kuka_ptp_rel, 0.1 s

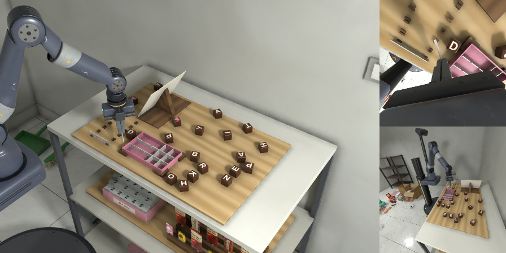R joints 29 37 94 1 48 -82, 435 -206 77, 1 0 -100, 79 -61 0, 1. Torso joints 520. Base. Camera -382 -1138 1085, 62 46 -63, 60 -80 0

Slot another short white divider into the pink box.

PTP_REL {A1 1.56, A2 1.36, A3 -2.26, A4 -0.28, A5 1.02, A6 6.24}
GRIP(0.1)
